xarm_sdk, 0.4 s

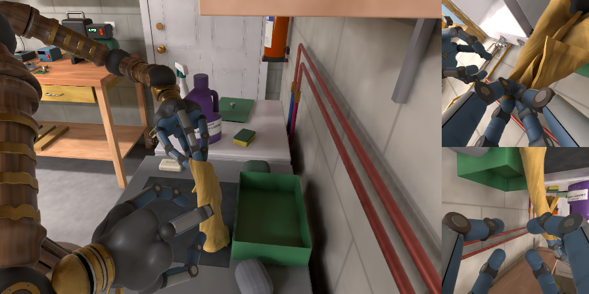R 860 -121 231, 32 87 -36, -58 48 66, 50, tips 0 -35 179, 35 0 179, 0 35 179, -35 0 179. L 813 53 241, 58 -70 -41, -17 39 -90, 0, tips 0 7 180, 13 3 181, -2 -12 181, -10 -1 183. Base. Camera 1006 -459 610, -21 82 -52, 97 25 0
right.set_servo_cartesian([859.8, -121.2, 230.5, 118.8, 41.6, 179.7])
right.set_gripper_position(219)
right.move_thumb(0.0, -35.0, 179.0)
right.move_index(35.2, 0.2, 178.7)
right.move_middle(-0.3, 35.0, 178.8)
right.move_ring(-35.0, 0.2, 179.1)
left.set_servo_cartesian([813.4, 53.2, 241.3, -114.5, 6.1, -143.3])
left.set_gripper_position(0)
left.move_thumb(0.0, 6.6, 180.4)
left.move_index(12.6, 3.0, 181.1)
left.move_middle(-2.3, -12.0, 180.5)
left.move_ring(-10.2, -1.2, 182.5)
base.move(0.0, 0.0, 0.0)

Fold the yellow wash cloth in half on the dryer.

right.set_servo_cartesian([859.6, -120.5, 231.4, 118.8, 41.6, 179.7])
right.set_gripper_position(220)
right.move_thumb(0.0, -35.3, 178.6)
right.move_index(35.4, 0.6, 178.5)
right.move_middle(-0.4, 35.7, 179.0)
right.move_ring(-35.7, 0.0, 178.8)
left.set_servo_cartesian([812.2, 53.1, 244.1, -114.1, 5.9, -143.3])
left.move_thumb(0.0, -24.3, 158.7)
left.move_index(-30.9, 0.2, 147.2)
left.move_middle(0.1, 31.1, 146.8)
left.move_ring(35.7, 0.0, 146.7)
